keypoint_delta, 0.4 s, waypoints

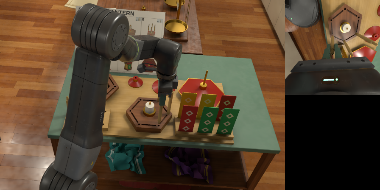R 122 849 822, 0 100 0, 4 0 100, 13. Base. Camera 1039, 4 71 71, 100 -6 0

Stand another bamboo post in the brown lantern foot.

R499513499501500514500500488 B500500500
